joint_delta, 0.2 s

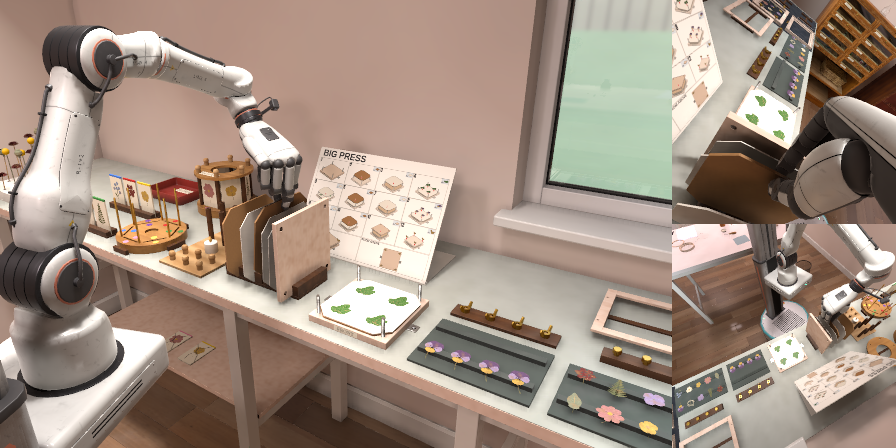R joints 9 20 90 -65 102 84, 568 -206 219, 0 3 -100, -45 -89 -2, 0, tips 21 55 176, 23 75 178, 9 62 95, -14 58 85, -30 58 77. Torso joints 477. Base. Camera -538 -658 664, 88 25 -39, 27 -96 -2

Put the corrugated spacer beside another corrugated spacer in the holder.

R499498495496509492500t501512496i502488495m500500496r500501496l500501497
